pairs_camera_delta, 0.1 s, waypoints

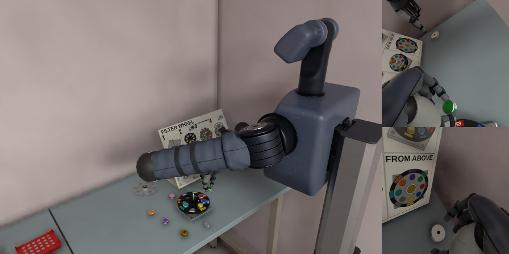R 266 146 1565, 3 91 42, 36 -40 84, 32, tips 15 15 124, 15 79 125, 6 43 74, -10 40 66, -21 39 59. L 81 270 1347, 2 90 43, -59 36 -72, 10, tips 15 -29 124, 15 -64 125, 7 -45 62, -10 -42 56, -22 -42 51. Camera 891, -3 -91 -42

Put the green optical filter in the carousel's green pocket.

R: position x=+0 y=+1 z=+0 rotation rx=+0.0 ry=-0.1 rz=+0.1 grip=-1 index index_x=+0 index_y=+0 index_z=+0 middle middle_x=+0 middle_y=+0 middle_z=-1 ring ring_x=+0 ring_y=+0 ring_z=-1 little little_x=-1 little_y=+0 little_z=-1 | L: position x=-50 y=+5 z=-8 rotation rx=-0.3 ry=+0.5 rz=+0.1 grip=-10 thumb thumb_x=+1 thumb_y=-10 thumb_z=-3 index index_x=+1 index_y=+9 index_z=-2 middle middle_x=+0 middle_y=+0 middle_z=+1 ring ring_x=+0 ring_y=+0 ring_z=+0 little little_x=+1 little_y=+0 little_z=+0
